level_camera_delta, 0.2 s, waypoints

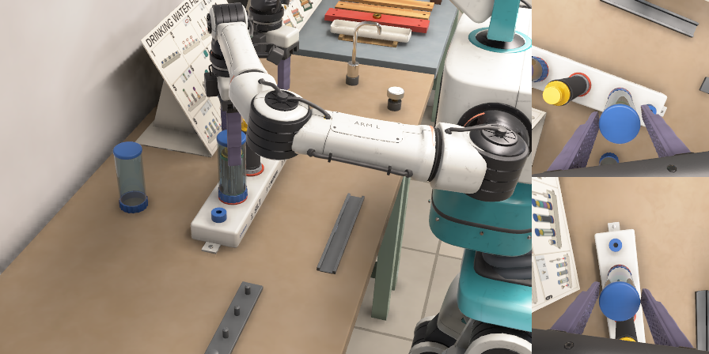R 3 792 1468, 0 100 0, 83 0 -55, 68. L -64 793 1267, 0 100 0, 18 0 -98, 69. Base. Camera 1807, 0 56 83, 100 0 0

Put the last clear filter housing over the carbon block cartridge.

R500475500500500500500 L499477500 B500500500
